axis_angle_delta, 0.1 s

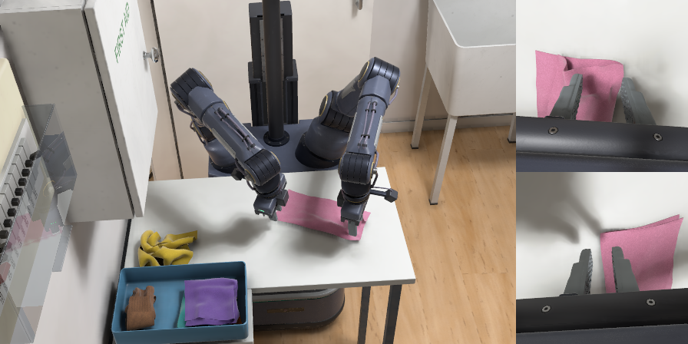R 470 -26 925, -26 12 -96, -86 41 29, 22. L 535 181 928, -14 6 -99, 90 -41 -15, 42. Base. Camera 1709 -54 2169, -75 -1 -66, 3 100 -5

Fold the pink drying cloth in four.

right position: 0.0 0.0 0.0
left position: -2.4 0.9 0.5; rotation: -0.45 -0.89 0.07 6.7; gripper: 5.4
base: 0.0 0.0 0.0
